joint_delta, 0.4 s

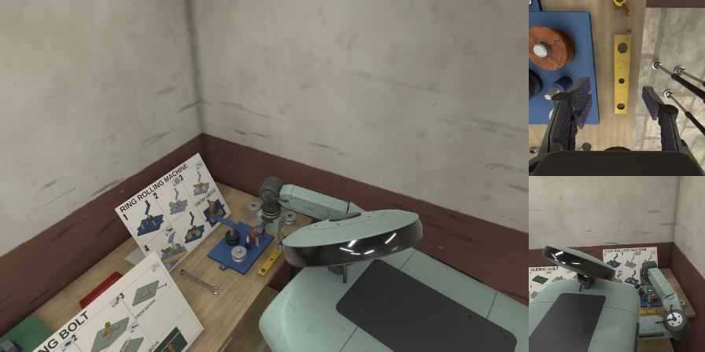R joints 100 106 -69 120 -65 99 -77, 532 -225 929, 0 0 -100, -98 -20 0, 72. Torso joints 571. Base. Camera -46 448 1843, 55 -61 -57, -74 -67 0

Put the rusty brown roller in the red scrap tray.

R383526448335476511448500 B500500500
